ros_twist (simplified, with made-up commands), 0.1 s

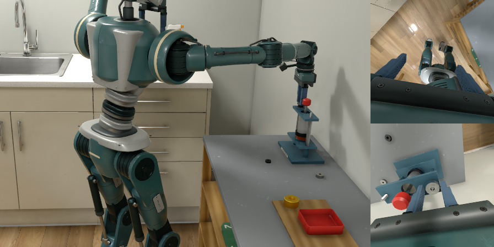R 597 -388 1025, 0 -1 -100, 68 73 -1, 36. L 260 126 1270, 0 0 -100, 0 -100 0, 110. Base. Camera -1093 -1340 1626, 68 64 -36, 69 -72 4

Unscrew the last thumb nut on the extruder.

right_twist: {linear: {x: 0.000, y: 0.000, z: 0.000}, angular: {x: -0.02, y: -0.04, z: -2.25}}
right_gripper: {position: 0.036}
left_twist: {linear: {x: 0.000, y: 0.000, z: 0.000}, angular: {x: 0.00, y: 0.00, z: 0.00}}
left_gripper: {position: 0.110}
cmd_vel: {linear: {x: 0.000, y: 0.000}, angular: {z: 0.00}}
